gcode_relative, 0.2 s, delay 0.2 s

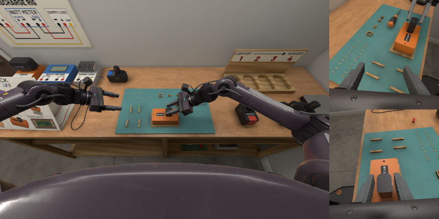R 453 -23 1003, 0 79 -62, 100 0 0, 37. L 472 233 1041, 27 -74 -61, -94 -34 0, 73. Base. Head 0 58. Camera 124 1 1529, 53 0 -85, 0 -100 0

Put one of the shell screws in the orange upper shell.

T1 G91 G1 X35.1 Y-15.6 Z13.0 A0.9 B-0.4 C-6.5 S13.8
